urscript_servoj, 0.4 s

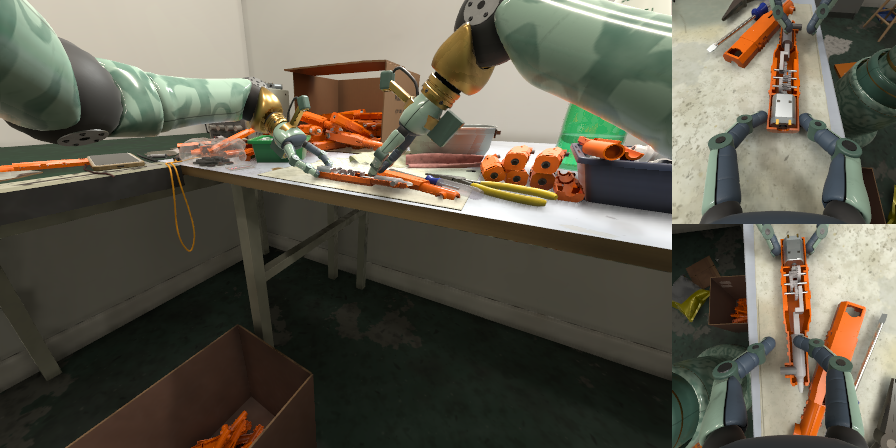R joints 73 -5 -55 78 64 -82 69, 437 181 28, 2 59 -80, 100 -4 -1, 14, tips 0 -12 96, 0 13 97. L joints 63 58 -43 65 122 -95 0, 454 282 12, -3 -81 -58, -100 4 0, 24, tips 0 17 96, 0 -18 97. Torso joints 180. Head 32 23. Camera 119 49 96, 78 48 -39, 52 -85 0
servoj([1.2689, -0.0823, -0.9572, 1.3692, 1.1169, -1.4229, 1.1972]) # right
rq_move(213) # right
set_thumb([0.000, -0.012, 0.096]) # right
set_index([0.000, 0.013, 0.097]) # right
servoj([1.1081, 1.0129, -0.7501, 1.1299, 2.1252, -1.6612, 0.0019]) # left
rq_move(181) # left
set_thumb([0.000, 0.017, 0.096]) # left
set_index([0.000, -0.018, 0.097]) # left
set_torso([0.180])
set_head([0.5523, 0.4006])

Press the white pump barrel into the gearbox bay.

servoj([1.2843, -0.0864, -0.9478, 1.3740, 1.1240, -1.4390, 1.2079]) # right
rq_move(214) # right
set_index([0.000, 0.012, 0.097]) # right
rq_move(138) # left
set_thumb([0.000, 0.025, 0.096]) # left
set_index([0.000, -0.025, 0.097]) # left
